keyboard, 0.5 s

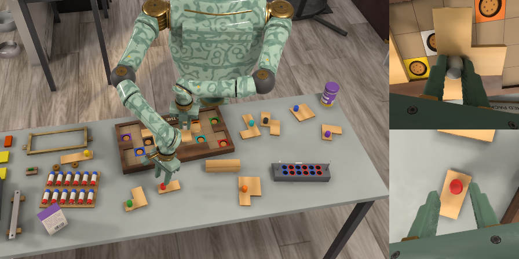R -113 1251 829, -14 98 -14, -72 0 69, 38. L -32 1236 1075, 1 100 0, 99 -1 -11, 20. Base. Camera 2195, 0 76 65, 100 -1 0

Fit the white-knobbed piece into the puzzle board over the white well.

L> a24 f5 w3 q5 x20
